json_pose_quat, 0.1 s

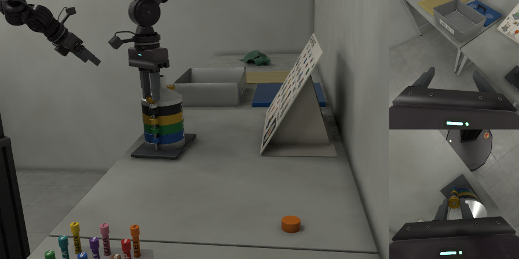R 276 -189 169, 0 0 -100, 3 100 0, 28. L 375 256 211, 70 -12 -70, -17 -99 0, 95. Base. Camera -447 -1127 438, 65 70 -30, 72 -69 -5
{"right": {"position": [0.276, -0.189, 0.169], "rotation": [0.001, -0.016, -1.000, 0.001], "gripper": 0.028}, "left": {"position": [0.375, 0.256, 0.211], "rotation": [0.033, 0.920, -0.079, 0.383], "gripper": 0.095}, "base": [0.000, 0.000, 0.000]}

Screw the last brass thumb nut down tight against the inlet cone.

{"right": {"position": [0.277, -0.188, 0.171], "rotation": [-0.003, -0.108, -0.994, 0.000], "gripper": 0.043}}
